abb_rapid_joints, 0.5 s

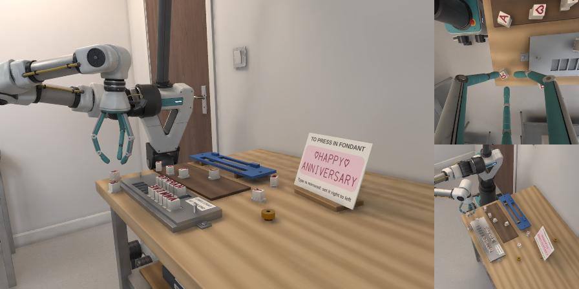R joints 150 75 -115 127 -70 103 -97, 383 -295 69, -10 -6 -99, 84 -54 -5, 39, tips 0 -26 200, 22 13 199, -22 13 200. Torso joints 144. Camera 1302 -502 268, -84 52 -19, 53 85 -4
MoveAbsJ [149.8,74.9,-115.2,126.5,-69.9,103.1,-97.1], vmax, fine, tool0;
g_MoveTo 38.7;
Set_thumb [0.0,-25.7,199.7];
Set_index [22.3,12.9,199.4];
Set_middle [-22.0,13.1,199.7];
Set_torso [144.4];

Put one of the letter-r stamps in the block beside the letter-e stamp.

MoveAbsJ [148.3,75.5,-115.9,127.6,-71.0,102.3,-97.4], vmax, fine, tool0;
g_MoveTo 38.9;
Set_thumb [0.0,-25.9,199.8];
Set_index [22.0,12.9,199.3];
Set_middle [-21.3,12.6,199.7];
